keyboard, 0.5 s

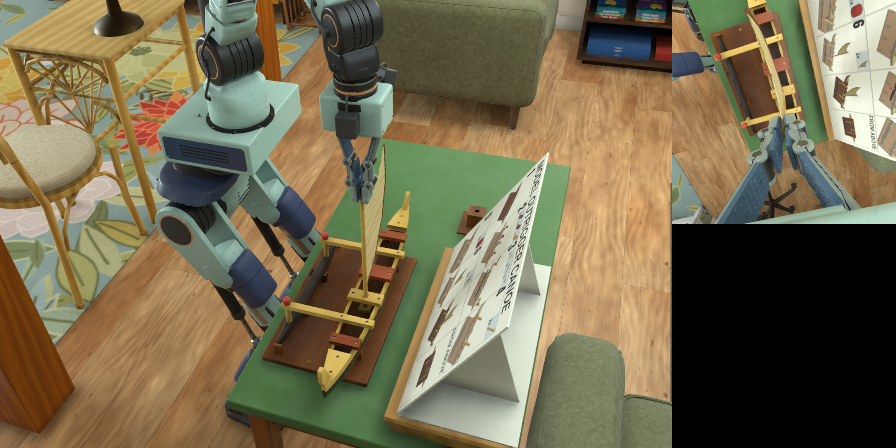R 3 670 888, 1 100 0, 93 -1 -36, 5. Base. Camera 1001, -4 64 77, 100 6 0

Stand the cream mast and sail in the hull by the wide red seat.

> z12
